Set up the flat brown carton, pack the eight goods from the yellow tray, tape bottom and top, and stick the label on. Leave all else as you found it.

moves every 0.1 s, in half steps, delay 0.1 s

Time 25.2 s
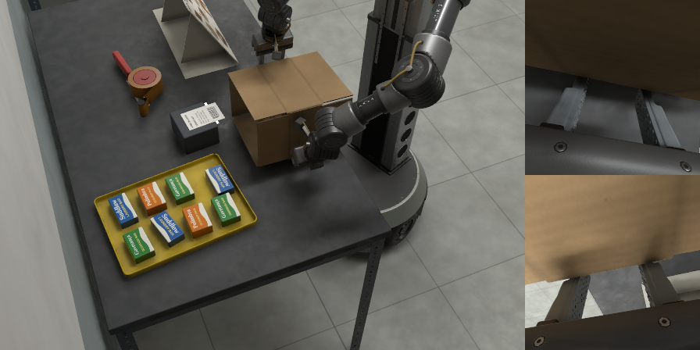C551 R510813615493598520405500468050e473712632 L532843549481580556595500532050e594747521

R520514445 L496488517543500516500
R515514456 L496492512535500512500
R513514467 L498494507527500509500
R508510477 L497496503517500506500
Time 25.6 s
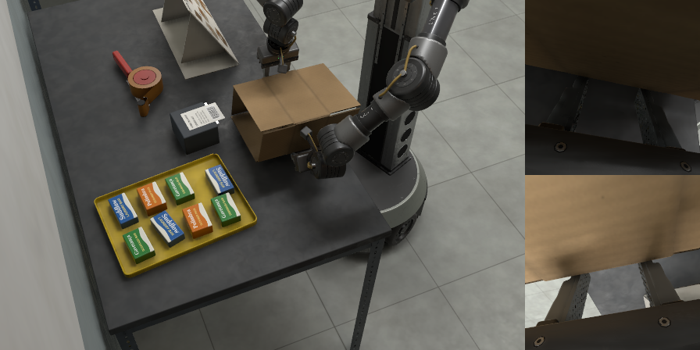C551 R513816604493598520405500468050e481715624 L531841551474559576595500532050e591753525

R505506485 L499498503510500505500
R503504490 L499498503508500503500
R503504492 L501498502507500502500
R503504492 L501500502507500502500
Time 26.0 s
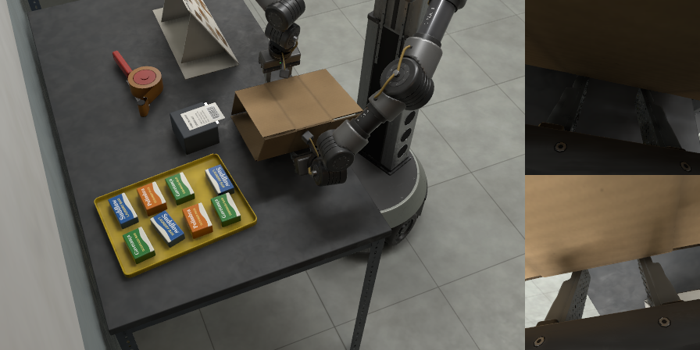C551 R514817602493598520405500468050e482716623 L531841552473553580595500532050e589755528

R503504492 L501500502505500502500
R503506492 L501500502505500502500
R503506492
R503506492 L499500503503500501500
